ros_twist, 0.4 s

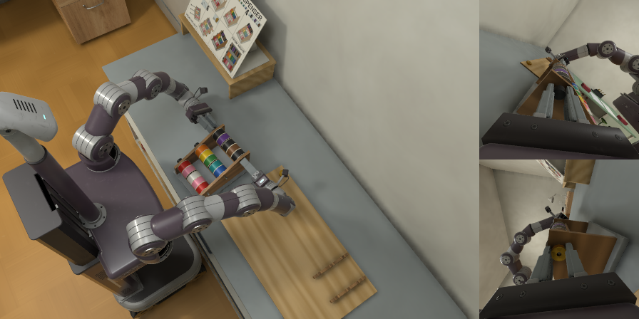R 506 -73 117, -12 99 0, 30 4 -95, 27. L 484 123 118, 11 -99 -1, -86 -10 50, 23. Base. Camera 86 -603 1548, 26 35 -90, 83 -55 2

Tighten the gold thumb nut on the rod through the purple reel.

right_twist: {linear: {x: 0.000, y: 0.001, z: 0.000}, angular: {x: -0.15, y: 1.40, z: 0.00}}
right_gripper: {position: 0.000}
left_twist: {linear: {x: -0.001, y: 0.000, z: 0.000}, angular: {x: 0.16, y: -1.41, z: -0.01}}
left_gripper: {position: 0.000}
cmd_vel: {linear: {x: 0.000, y: 0.000}, angular: {z: 0.000}}
